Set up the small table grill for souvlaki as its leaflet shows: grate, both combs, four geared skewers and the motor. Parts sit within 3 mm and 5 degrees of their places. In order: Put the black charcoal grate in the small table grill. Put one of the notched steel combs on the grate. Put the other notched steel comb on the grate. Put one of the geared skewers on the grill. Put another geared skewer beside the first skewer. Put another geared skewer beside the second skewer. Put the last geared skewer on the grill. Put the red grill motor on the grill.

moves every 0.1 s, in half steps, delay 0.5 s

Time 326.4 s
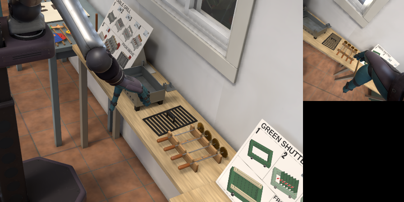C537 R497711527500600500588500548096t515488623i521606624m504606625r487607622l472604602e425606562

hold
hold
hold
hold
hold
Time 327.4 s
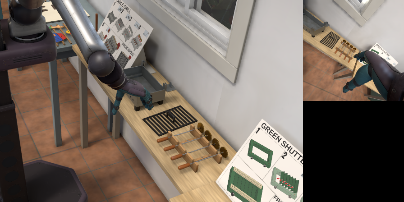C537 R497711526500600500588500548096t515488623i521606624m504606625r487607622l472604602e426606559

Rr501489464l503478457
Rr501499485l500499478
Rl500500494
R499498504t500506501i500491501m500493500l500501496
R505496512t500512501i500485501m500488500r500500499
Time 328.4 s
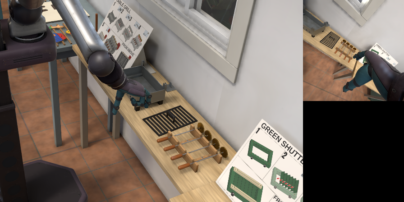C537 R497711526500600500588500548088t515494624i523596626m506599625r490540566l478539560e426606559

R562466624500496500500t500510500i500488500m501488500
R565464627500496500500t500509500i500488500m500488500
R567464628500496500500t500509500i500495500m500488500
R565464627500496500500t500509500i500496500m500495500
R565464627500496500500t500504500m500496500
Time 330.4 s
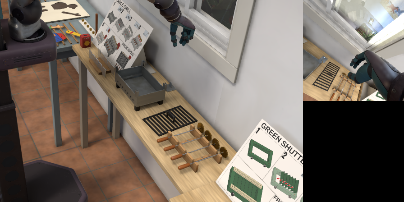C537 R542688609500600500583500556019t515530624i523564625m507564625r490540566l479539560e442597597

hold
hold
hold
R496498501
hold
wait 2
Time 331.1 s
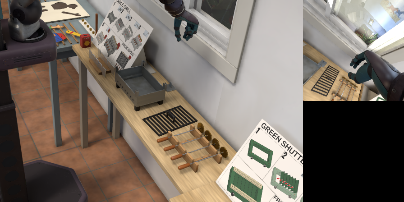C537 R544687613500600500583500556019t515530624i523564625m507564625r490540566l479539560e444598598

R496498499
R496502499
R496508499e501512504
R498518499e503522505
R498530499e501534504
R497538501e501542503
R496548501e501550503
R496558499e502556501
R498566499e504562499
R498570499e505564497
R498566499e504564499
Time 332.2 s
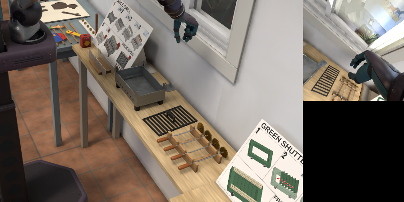C537 R544690613500600500583500556019t515530624i523564625m507564625r490540566l479539560e444602599

R498564499e503562499
R498556499e500560500
R497556501e500560500
R497556501e500560500
R496558501e500560500
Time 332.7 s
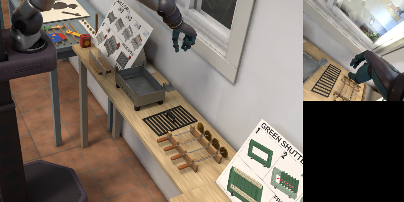C537 R544702613500600500583500556019t515530624i523564625m507564625r490540566l479539560e444613599

R496558499e500560500
R496560499e502560501
R498558499e502560501
R498556499e502560501
R498558499e502560501
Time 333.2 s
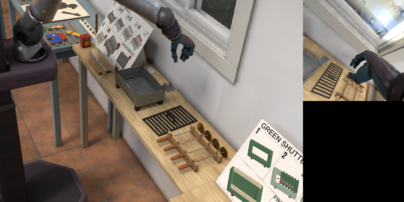C537 R544714613500600500583500556019t515530624i523564625m507564625r490540566l479539560e444624599

R498558499e502560501
R498558499e502560501
R497556501e500560500
R497558501e500560500
R497556501e500560500
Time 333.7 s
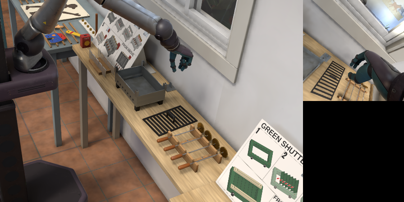C537 R544725613500600500583500556019t515530624i523564625m507564625r490540566l479539560e444635599

R498558499e502560501
R498556499e502560501
R498558499e502560501
R498556499e500560500
R498556499e500560500
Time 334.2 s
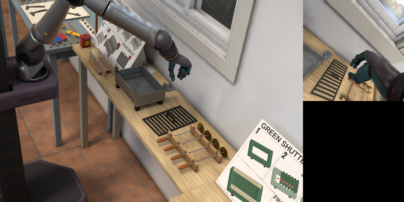C537 R544736613500600500583500556019t515530624i523564625m507564625r490540566l479539560e444647599

R498558499e500560500
R498558499e500560500
R498560499e502560501
R497556501e500558500
R497554501e500558500
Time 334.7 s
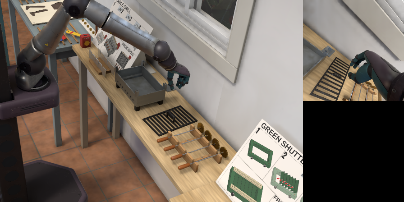C537 R544747613500600500583500556019t515530624i523564625m507564625r490540566l479539560e444658599

R497556501e500558500
R496556499e500558500
R498556499e500558500
R498552499e499558502
R498546499e497556503
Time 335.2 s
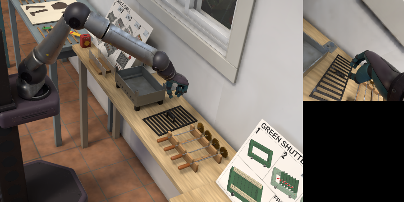C537 R544759613500600500583500556019t515530624i523564625m507564625r490540566l479539560e444669599

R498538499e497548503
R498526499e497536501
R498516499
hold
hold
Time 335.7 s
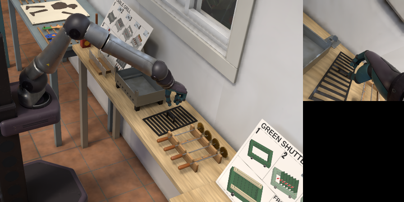C537 R544769613500600500583500556019t515530624i523564625m507564625r490540566l479539560e444680599

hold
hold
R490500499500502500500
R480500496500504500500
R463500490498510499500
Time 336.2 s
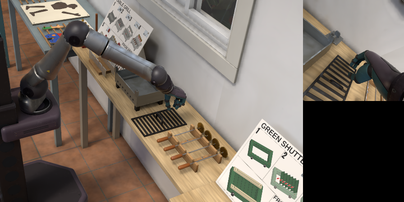C537 R544774613500600500583500556019t515530624i523564625m507564625r490540566l479539560e443684599

R449500488498516499500
R449498488498516499500
R457498491500514500500
R473498493
hold
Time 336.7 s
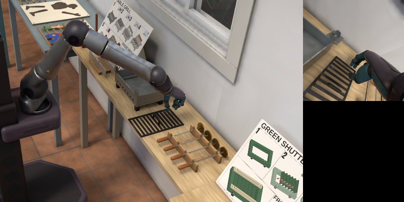C537 R542774613500600500584500554019t515530624i523564625m507564625r490540566l479539560e442683599

hold
R496500499
hold
hold
hold
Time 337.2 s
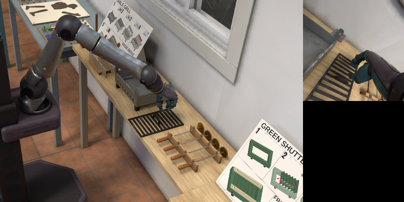C537 R535774611500600500588500547019t515530624i523564625m507564625r490540566l479539560e436680600

R492498498
R485496495
R479496493
R477496493500502500500
R481498494
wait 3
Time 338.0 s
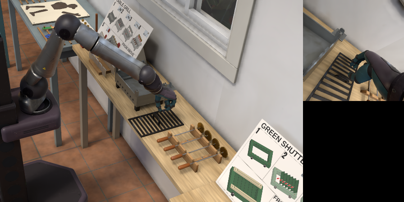C537 R533774610500600500588500547019t515530624i523564625m507564625r490540566l479539560e434679600

hold
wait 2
R490498497
R483498493
R476496488
R474498488
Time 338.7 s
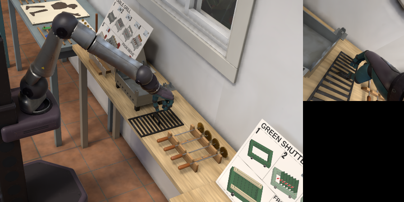C537 R531774610500600500589500546019t515530624i523564625m507564625r490540566l479539560e432678600

hold
hold
R494498498
hold
hold
hold
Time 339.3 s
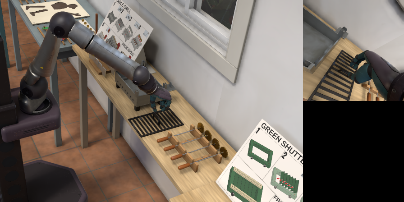C537 R528773608500600500589500546019t515530624i523564625m507564625r490540566l479539560e430677600

hold
R498508499
R498520499
R498538499
R499550497t500506500i500496500m500495500
R496552499
R496544499t500505500i500496500m500494500
R496528499t500505500i500496500m500494500
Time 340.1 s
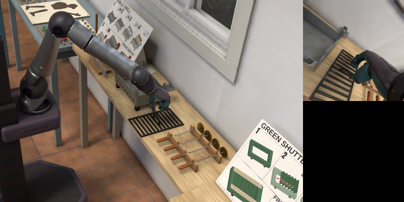C537 R527774608500600500589500546019t515530624i523564625m507564625r490540566l479539560e430677600

Rt500504500i500496500m500494500
Rt500505500i500496500m500497500
Rt500499500i500495500m500500499
Ri500495500
Rt500505499i500499500m500497499
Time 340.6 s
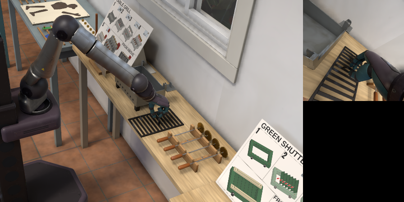C537 R527783608500600500589500547007t515536625i523559625m507557626r490540566l479539560e434679597

Rt501511497i499497498m499494498r500500498l500500499
R498498499t501516495i498495497m499492497r500500497l501500497
R500496500t501516494i498493497m499492496r500500497
R500484500t501514495r500500497l501501497
R499468502m499492496r500500497
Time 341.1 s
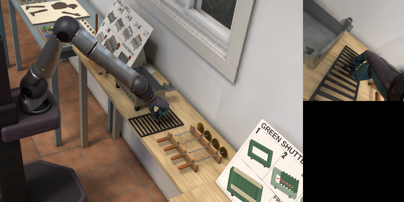C537 R527784608500600500589500546003t515537625i524555626m507556625r490540566l479539560e434679597

R497436503r500500497l500500498
R496406505500504500500r500500497l500500498
R494378513500510500500
R489358522500520500500r500501497l500501498
R482352538498532499500
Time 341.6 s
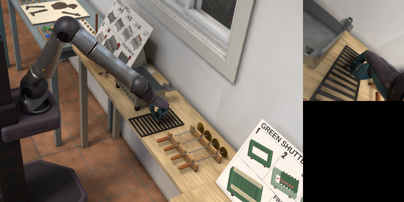C537 R527783608500600500589500546000t515541624i523555625m506554625r490540562l479540556e434679597

R477356554498544499500
R470372568496558499500r499501499l500501498
R467388578496568499500
R465410585496574499500
R464430587496576499500t502511496i499493497r500501499
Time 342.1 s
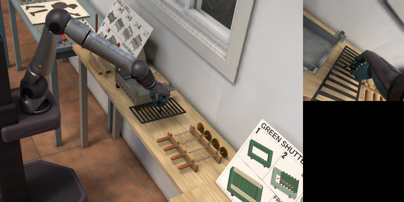C537 R526762610500600500592500539000t515541624i523555625m505553625r490541558l479541553e423673605

R466448588494580498500
R465462590494582498500
R465476592494584498500
R463488591494584500500
R462500593494582500500
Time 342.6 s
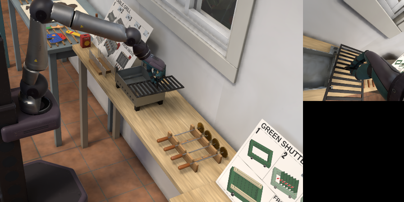C537 R520743625498600498600502499000t514542624i523554625m505553625r490542557l478542551e408669614

R462510593493582502500
R463522591495580503500
R464532587494578505500
R469544572497566503500
R474550555497550503500
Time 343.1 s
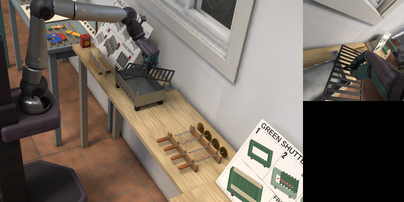C537 R514738641497600496588501453000t514542624i523554625m505552625r490542556l478542551e408670619

R483552533499530504500
R491546516499516502500
R496532505
hold
hold
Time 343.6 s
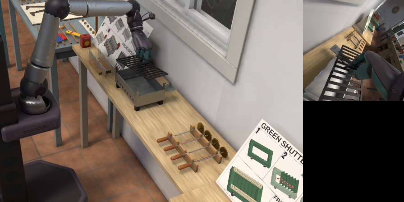C537 R508745658493600496552500415000t514542624i523554625m505552625r490542556l478542551e421676635

hold
hold
hold
hold
hold
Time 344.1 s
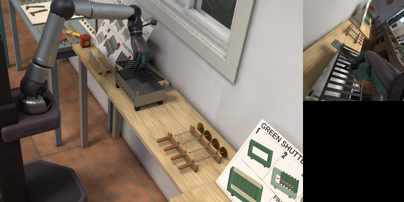C537 R506751660492600496546500411000t514542624i523554625m505552625r490542556l478542551e423678638

R499496496
hold
Ri499495498m500493496r500501500
R501496496
hold
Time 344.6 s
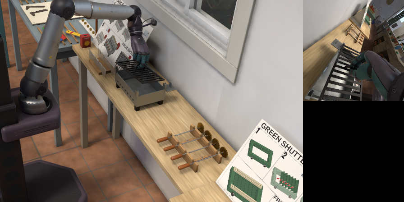C537 R506751660492600496546500411000t514542624i523554625m505552625r490542556l478542551e423678638

hold
hold
R499498497503504499500
R497498497503508497500
R496502499509518492500
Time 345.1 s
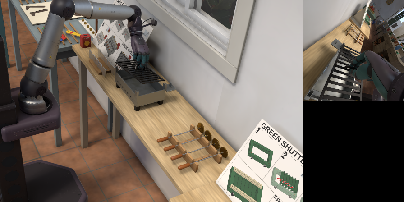C537 R507751660492600496546500411000t514542624i523554625m506552625r490543556l478542551e424678638

R494504498512524489500
R496506499512526487500
R496510499510522488500
R502514501506516494500
R507520504504508495500
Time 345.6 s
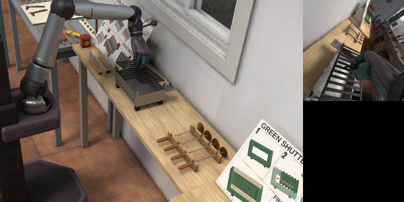C537 R507752660493600498543501410000t514542624i523554625m506552625r490543556l478542551e423678638

R506528502504504495500
R500534500505502491500
R493542496508500488500
R489550494508500488500
R492562493506500489500
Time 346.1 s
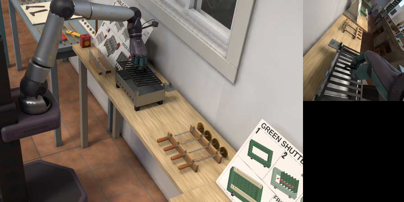C537 R507755661500600504531504405000t514543624i523554625m506552625r490543556l478542551e423678639

R495570496
R499566497
R501552498t502511496m500495498
R497538497
R496528501t501508497
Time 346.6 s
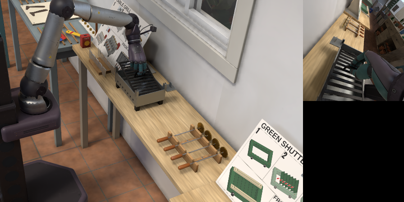C537 R506764661506599508530506405000t515544623i523554624m506552624r490543556l478542551e422678638

R495524503
Rm500500501
hold
hold
R494508505
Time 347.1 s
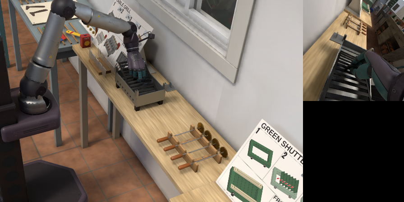C537 R507771660509599508530505405000t516547622i523554625m506547621r490543556l478542551e424679640

R494496505
R494480505
R495464503
R497450501t500503499i499496499m500500501
R499446497t500505498i499495499m500499500l500500501
R499444497t500507497i499494498m500498499
R499438497t500509496m500496498
R499438497
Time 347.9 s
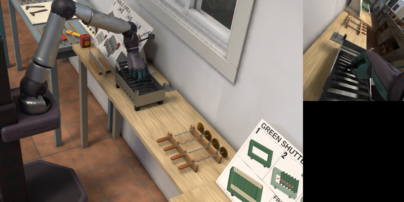C537 R507770661508599508530505405000t517547622i524555625m506549623r490543556l478542551e423679640

R499440497
R499448497498500506500l500500499e504498489
R499458497497500510500i498494498
R501472496494500513500
R501482496494500513500
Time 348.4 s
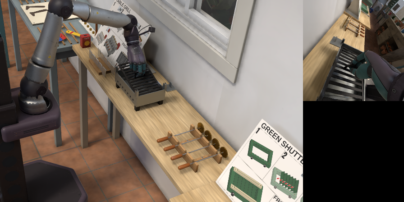C537 R506760661508599508530506405000t517546623i524554625m506549623r490543556l478542551e421677637

hold
R499492497
R499494497
R499494497499500502500
hold
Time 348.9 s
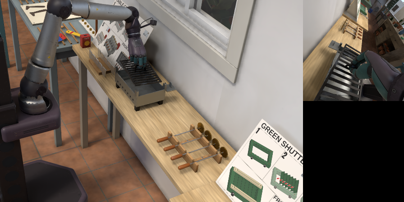C537 R506752661504600507530505405000t517546623i523554625m506549623r490543556l478542551e422677637

hold
hold
R499498496500496500500
R498498493499492502500
R497500491499484504500
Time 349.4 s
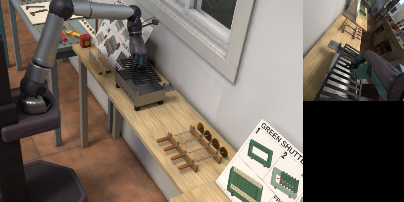C537 R506751661500600505530505405000t517546623i523554625m506549623r490543556l478542551e423677637

R497502489498478506500
R497504489498478506500
R497502489498482506500
R498500493499488504500
hold
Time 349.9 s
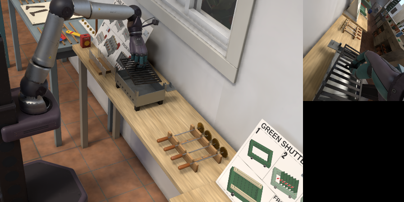C537 R506752660499600505532505405000t517546623i523554625m506549623r490543556l478542551e422677637

hold
hold
hold
hold
hold
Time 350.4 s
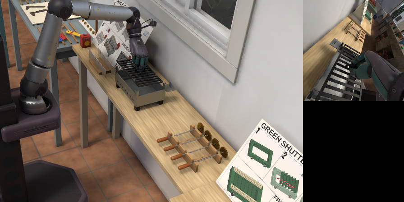C537 R506753659495600503543505410000t517546623i523554625m506549623r490543556l478542551e421676635

R499498497
R501504498497500501500
R501508498
R503510499496500501500
R503510499
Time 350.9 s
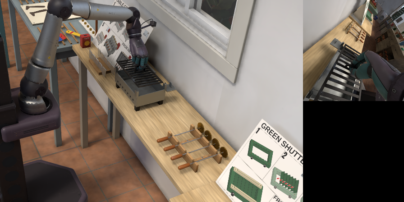C537 R506753659495600503544505410000t517546623i523554625m506549623r490543556l478542551e421676635

R504510499
R506510502
R506512502
R504512501
R501512498501500498500
